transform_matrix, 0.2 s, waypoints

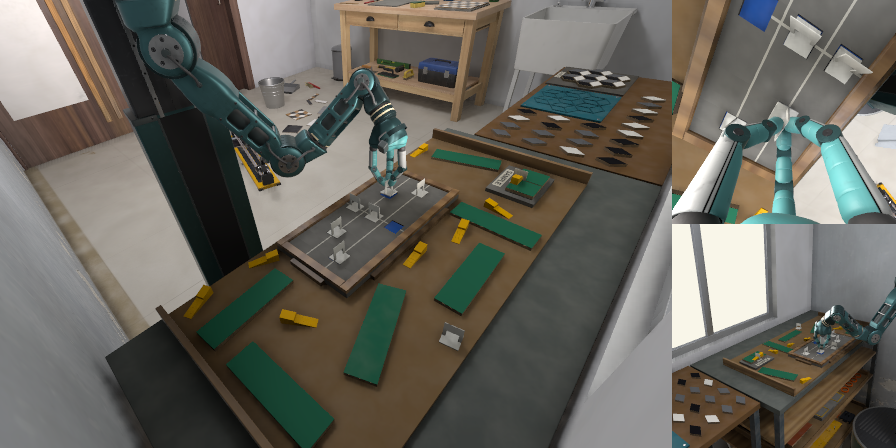R 348 363 70, 13 -8 -99, -98 -16 -11, 2, tips 0 -9 153, 8 5 153, -8 5 152. Base. Camera 896 -180 563, -64 43 -64, 60 80 -7
matrix: 0.151 -0.980 0.128 0.348 -0.983 -0.162 -0.083 0.363 0.102 -0.114 -0.988 0.070; gripper: 0.002; thumb: 0.000 -0.009 0.153; index: 0.008 0.005 0.153; middle: -0.008 0.005 0.152
base: 0.000 0.000 0.000

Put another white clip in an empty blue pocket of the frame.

matrix: 0.156 -0.974 0.165 0.346 -0.982 -0.171 -0.080 0.363 0.106 -0.150 -0.983 0.068; gripper: 0.000; thumb: 0.000 0.000 0.149; index: 0.005 -0.002 0.150; middle: -0.004 -0.001 0.149
